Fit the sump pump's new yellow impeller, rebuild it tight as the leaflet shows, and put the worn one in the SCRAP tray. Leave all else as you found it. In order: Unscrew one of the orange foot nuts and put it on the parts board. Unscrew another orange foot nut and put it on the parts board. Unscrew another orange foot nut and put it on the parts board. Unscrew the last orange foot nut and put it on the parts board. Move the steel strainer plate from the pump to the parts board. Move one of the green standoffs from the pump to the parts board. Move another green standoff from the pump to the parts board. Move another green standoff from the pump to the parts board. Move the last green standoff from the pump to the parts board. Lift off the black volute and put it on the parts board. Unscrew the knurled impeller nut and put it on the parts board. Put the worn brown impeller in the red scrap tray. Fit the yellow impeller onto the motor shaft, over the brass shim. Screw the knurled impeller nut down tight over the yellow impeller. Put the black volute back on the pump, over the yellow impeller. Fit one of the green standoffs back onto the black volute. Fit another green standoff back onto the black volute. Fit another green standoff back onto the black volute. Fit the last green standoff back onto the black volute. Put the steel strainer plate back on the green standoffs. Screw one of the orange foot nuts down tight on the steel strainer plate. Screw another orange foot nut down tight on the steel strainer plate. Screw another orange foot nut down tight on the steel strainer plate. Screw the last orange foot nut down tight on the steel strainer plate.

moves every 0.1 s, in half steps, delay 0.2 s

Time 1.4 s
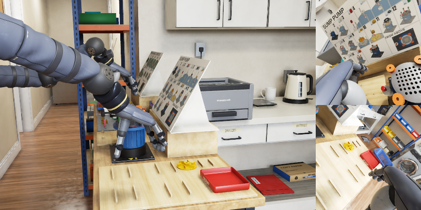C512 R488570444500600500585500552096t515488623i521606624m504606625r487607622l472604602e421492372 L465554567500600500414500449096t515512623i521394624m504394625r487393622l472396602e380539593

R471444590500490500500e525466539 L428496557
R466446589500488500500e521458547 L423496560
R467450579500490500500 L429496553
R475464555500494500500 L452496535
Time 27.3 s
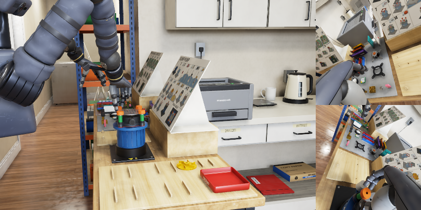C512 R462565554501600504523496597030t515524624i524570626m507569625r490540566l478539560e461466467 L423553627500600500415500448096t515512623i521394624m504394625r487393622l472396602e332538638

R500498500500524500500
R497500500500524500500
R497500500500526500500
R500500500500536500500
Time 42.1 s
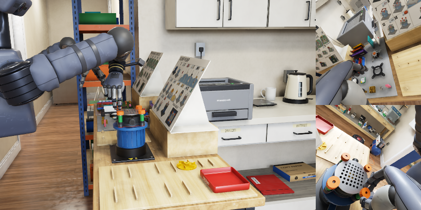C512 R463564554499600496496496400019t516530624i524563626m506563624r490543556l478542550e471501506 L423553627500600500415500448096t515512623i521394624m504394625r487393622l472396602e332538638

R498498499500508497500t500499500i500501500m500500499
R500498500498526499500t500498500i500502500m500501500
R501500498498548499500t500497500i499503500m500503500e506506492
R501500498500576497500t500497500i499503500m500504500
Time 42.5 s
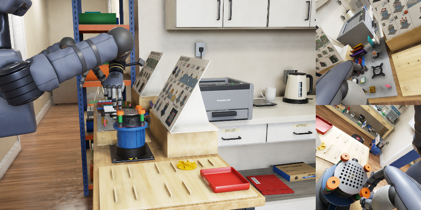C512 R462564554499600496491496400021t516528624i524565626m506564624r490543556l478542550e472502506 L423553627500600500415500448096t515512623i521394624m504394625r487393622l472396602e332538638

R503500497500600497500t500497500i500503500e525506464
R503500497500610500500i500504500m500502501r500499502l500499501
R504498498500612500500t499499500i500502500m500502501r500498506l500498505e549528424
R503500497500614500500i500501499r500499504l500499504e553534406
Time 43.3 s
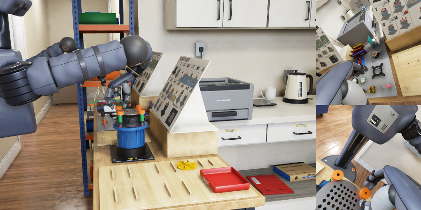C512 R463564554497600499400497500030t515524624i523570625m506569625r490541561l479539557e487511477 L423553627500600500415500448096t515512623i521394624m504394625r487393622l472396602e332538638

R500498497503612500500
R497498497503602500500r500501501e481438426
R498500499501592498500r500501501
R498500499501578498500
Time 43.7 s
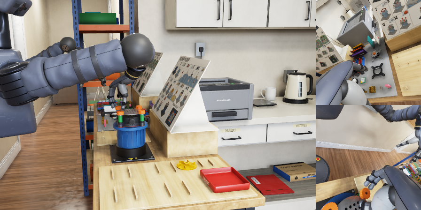C512 R463564554497600503441496580030t515524624i523569625m506569625r490540565l479539559e486503457 L423553627500600500415500448096t515512623i521394624m504394625r487393622l472396602e332538638

R497498500502554501500e460418498
R497498500500538500500
R500500500500532497500
R498502499501532498500
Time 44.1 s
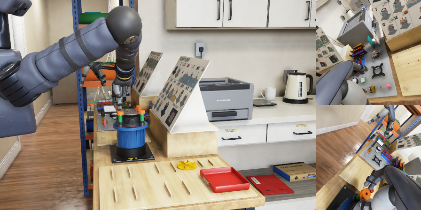C512 R463564554499600504482496598030t515524624i523569625m506569625r490540566l479539560e477485456 L423553627500600500415500448096t515512623i521394624m504394625r487393622l472396602e332538638

R498500499500532500500
R500498500498532499500e419420552
R501500498498530499500e430440546
R500500497500528500500e460468526
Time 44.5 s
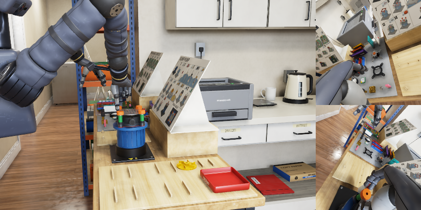C512 R463564554500600504504496600030t515524624i523569625m506569625r490540566l479539560e463468465 L423553627500600500415500448096t515512623i521394624m504394625r487393622l472396602e332538638

R498500499499526502500
R503500500500524500500
R501500498500524500500
R500498500502524501500
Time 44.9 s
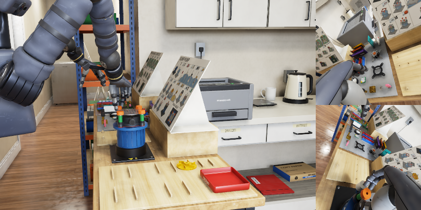C512 R463564553501600503524497597030t515524624i523569625m506569625r490540566l479539560e459465468 L423553627500600500415500448096t515512623i521394624m504394625r487393622l472396602e332538638

R499500502500524500500
R499500502501524498500
R500500500501524498500
R500500500500532500500
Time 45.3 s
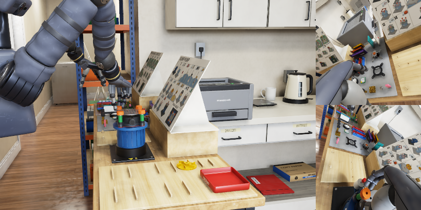C512 R463564554502600503541496591030t515524624i523569625m506569625r490540566l479539560e462467467 L423553627500600500415500448096t515512623i521394624m504394625r487393622l472396602e332538638

R500500500499562502500
R499500502500592500500e491508566
R497500503500608500500e522542576
R500502503500612500500e545574583
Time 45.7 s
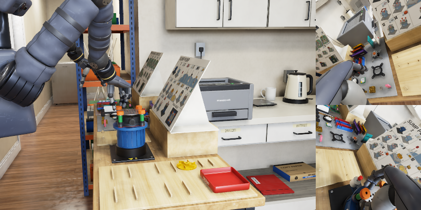C512 R463564553502600503572496569030t515524624i523569625m506569625r490540566l479539560e461467476 L423553627500600500415500448096t515512623i521394624m504394625r487393622l472396602e332538638

R503502500497612500500e532574590
R501502498497614500500
R497500500497614500500
R494500500499612502500
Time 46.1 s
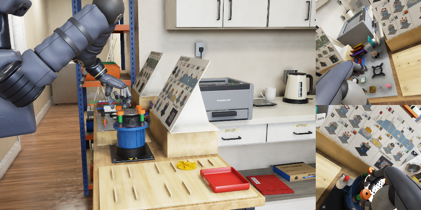C512 R463564554504600500600496492030t515524624i523569625m506569625r490540566l479539560e466480494 L423553627500600500415500448096t515512623i521394624m504394625r487393622l472396602e332538638

R497500500499612502500e500548552
R503502500500604500500e513556540
R503502500500564500500
R500500500499522502500
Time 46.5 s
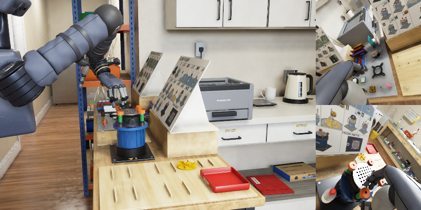C512 R462564554502600497559496420030t515524624i523569625m506569625r490540566l479539560e465489505 L423553627500600500415500448096t515512623i521394624m504394625r487393622l472396602e332538638

hold
R498500499
Rt500504500i500497500m500496500
Rt500505500i500496500m500495500
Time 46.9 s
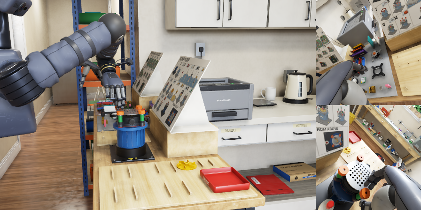C512 R462564554501600496543496410030t515524624i523569625m506569625r490540566l479539560e465491506 L423553627500600500415500448096t515512623i521394624m504394625r487393622l472396602e332538638

R501502498501498498500t500505500i500496500m500495500
R500500500501496498500t500505500i500496500m500495500
R500500500500492500500t500499500i500496500m500495500
R500500500500474500500t500501499i500501500m500499499
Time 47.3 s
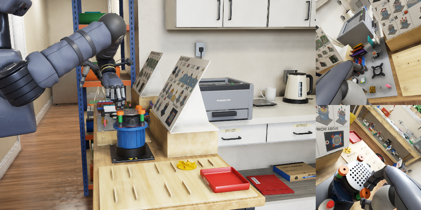C512 R463564554502600497545496411021t515528625i523565625m506564626r490540566l479539560e466490506 L423553627500600500415500448096t515512623i521394624m504394625r487393622l472396602e332538638

R500500500500452500500t500506498i500499499m500497498l500500499e513502485
R499500502500424500500t500512497i500497499m500496498r500500497l500500497
R500500500500400500500t500509498l501500497
R500498497500390500500i499496499r500500497
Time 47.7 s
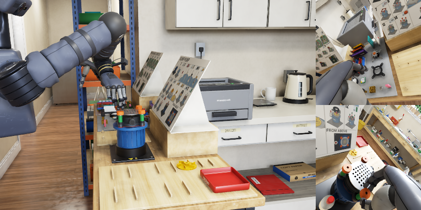C512 R463564554503600497567496426020t516529624i524565625m506564625r490540566l479539559e468490503 L423553627500600500415500448096t515512623i521394624m504394625r487393622l472396602e332538638

R501498498500388500500t501510498i499496499m500494498r500500497l501501498e529484425
R500500500500388500500i499495499l500500498
R500500500500390500500t500512497m500493498r499500497l500500498e540504400
R500500500500388500500r499500497l500500498
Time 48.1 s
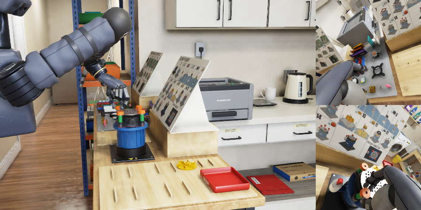C512 R463564554504600500600496500019t516529624i524564625m506563625r491540561l479540555e474487487 L423553627500600500415500448096t515512623i521394624m504394625r487393622l472396602e332538638

R500500500500390500500l500501498e539530386
R500500500502398501500m499493497r500501498l500501498
R500500500502406501500e521534410
R500500500502414501500
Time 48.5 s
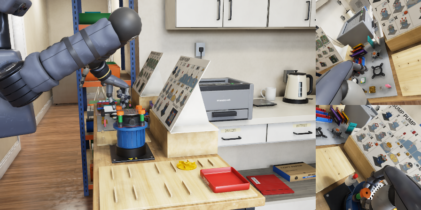C512 R463564553502600502560497580019t515530624i524564625m506563626r490540558l478541553e482493463 L423553627500600500415500448096t515512623i521394624m504394625r487393622l472396602e332538638

R499500502500424500500r500501499l500501499
R499498502501432498500
R499498502503434500500
R499500502502432501500t501512497r500501499e522574492
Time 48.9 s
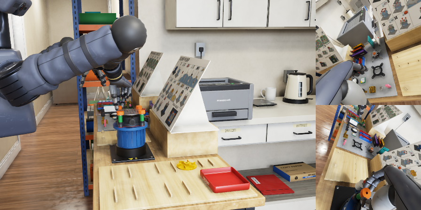C512 R463564553501600503512497599019t515530624i523563625m506563625r490541557l478541552e484499452 L423553627500600500415500448096t515512623i521394624m504394625r487393622l472396602e332538638

R499500502500428500500e528604510
R500500500500426500500e523606525
R500500500500418500500
R499500502498408499500
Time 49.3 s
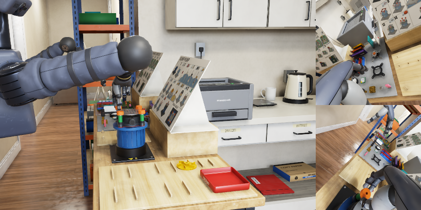C512 R463564553499600504461496592019t515529624i523563625m506563625r490542556l478542551e489518453 L423553627500600500415500448096t515512623i521394624m504394625r487393622l472396602e332538638

R499500502498398499500
R499500502500390500500
R497500500500386500500e485510613
R497500500498386499500
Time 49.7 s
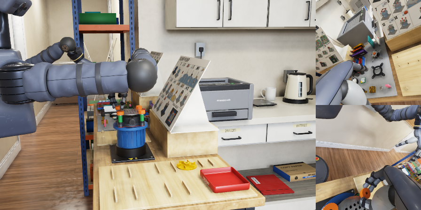C512 R463564554497600502410496544019t516529624i524564625m506563625r490542556l478542551e490527470 L423553627500600500415500448096t515512623i521394624m504394625r487393622l472396602e332538638

R497500500497386497500e468482609
R496500502497386497500e460444600
R496498502498386496500t499512497m501495498r499501500e453416586
R497498500498386496500e446408573
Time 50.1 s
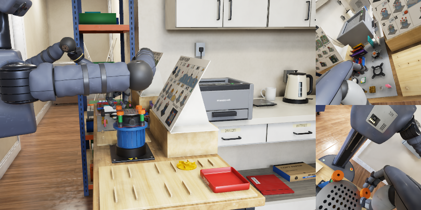C512 R463564554496600500408496461019t516529625i524563625m506562625r490542556l478542551e484522493 L423553627500600500415500448096t515512623i521394624m504394625r487393622l472396602e333538638

R498498499497386497500e441408560
R498498499497386497500e446422546
R498498499498414496500e465450523
R500498497498460496500
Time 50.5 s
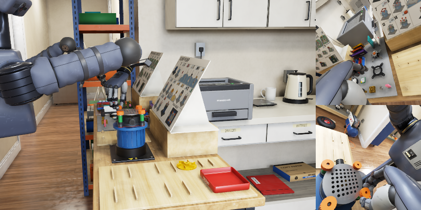C512 R463564554498600497469497405019t516530625i524564625m507563625r489543556l478542551e473504505 L423553627500600500415500448096t515512623i521394624m504394625r487393622l472396602e332538638

hold
hold
R500498500498500499500t498511496
R500500500498502499500t499505498i500498499m500498499
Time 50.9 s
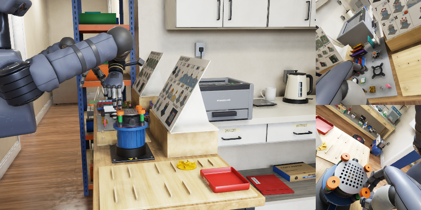C512 R463564554499600496496496400019t516530625i524564625m507563625r489543556l478542551e471501506 L423553627500600500415500448096t515512623i521394624m504394625r487393622l472396602e332538638

R500500497501508498500t501500500i500501500m500499500
R500498497501526498500t501498500i500502500m500501500
R501498498500548500500t500497500i500503500m500503500e508506494
R503500500500576500500t500497500i500504500m500504500
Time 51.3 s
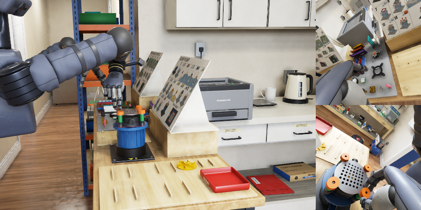C512 R463564554500600497491497400021t516528624i524565625m507564626r489543556l478542551e472502506 L423553627500600500415500448096t515512623i521394624m504394625r487393622l472396602e332538638

R501500498500600500500t500496500m500505500r500499502l500499502e526508467
R501502498500610500500t499498500r501498504l501498503
R501500498502612501500r501497504l501497504e549528426
R500500497502612501500r500499505l501498503e553536406
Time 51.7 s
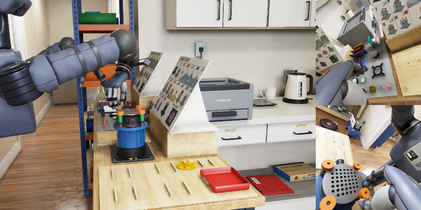C512 R463564554498600497427497432030t516524624i524569625m507569625r490542558l478540553e477504499 L423553627500600500415500448096t515512623i521394624m504394625r487393622l472396602e332538638

R503500497502614501500r500500504l500500505e549536392
R503498497502614501500r500500504l500501503e540532387
R500498497502614501500r500500502l500500503
R498498499501612498500r500500502e508478391
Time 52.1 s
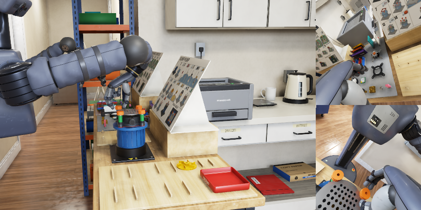C512 R463564554497600500400497501031t515524624i524569625m507570625r490541563l478539558e487511477 L423553627500600500415500448096t515512623i521394624m504394625r487393622l472396602e332538638

R498498499501610498500
R498498499503602500500e482438425
R498498499503592500500
R498498499503576500500e460408476
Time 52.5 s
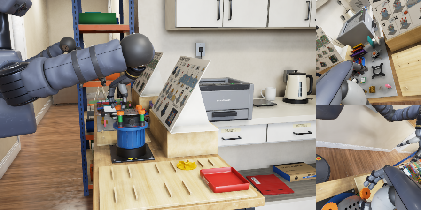C512 R463564554498600502441497580031t515524624i524569625m507570625r490540566l478539560e486503458 L423553627500600500415500448096t515512623i521394624m504394625r487393622l472396602e332538638

R497500500503554500500
R497500500501538498500
R498500499500534500500
R500500500500532500500
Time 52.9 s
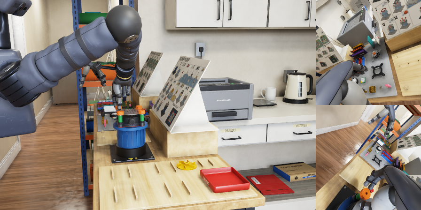C512 R463564554499600504479496598031t515524624i524569625m507570625r490540566l478539560e477485456 L423553627500600500415500448096t515512623i521394624m504394625r487393622l472396602e332538638

R499500502500532500500
R500498500500532500500e412412557
R500498497498530499500e423434548
R498500499498528499500e458468525
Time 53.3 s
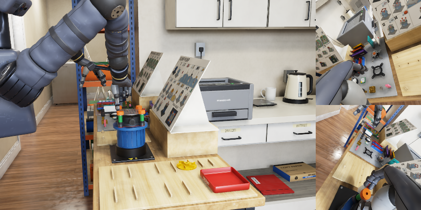C512 R463564554500600504503496600031t515524624i524569625m507570625r490540566l478539560e463468465 L423553627500600500415500448096t515512623i521394624m504394625r487393622l472396602e332538638

R498502499500526500500
R503500500502524501500e514510493
R503498500500524500500
R500498500500524500500
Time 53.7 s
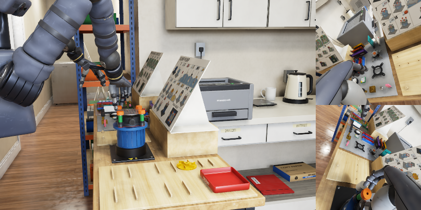C512 R462564553501600504523496597031t515524624i524569625m507570625r490540566l478539560e459465468 L423553627500600500415500448096t515512623i521394624m504394625r487393622l472396602e332538638

R499500502500524500500
R499500502500524500500
R500500500500524500500
R500500500500528500500
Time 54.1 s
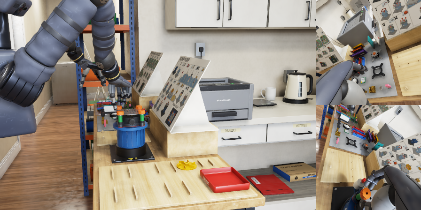C512 R463564554502600504543496590031t515524624i524569625m507570625r490540566l478539560e461466468 L423553627500600500415500448096t515512623i521394624m504394625r487393622l472396602e332538638

R500500500500558500500
R499500502500590500500e494506563
R497500503500606500500e523540575
R499502502498612499500e545572583
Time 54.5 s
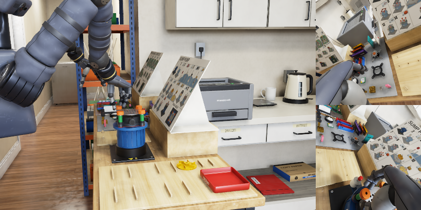C512 R463564553502600503571496571031t515524624i524569625m507570625r490540566l478539560e460467475 L423553627500600500415500448096t515512623i521394624m504394625r487393622l472396602e332538638

R501502498497614500500e536576588
R501502498499614502500
R497500500500612500500
R496500502498612499500
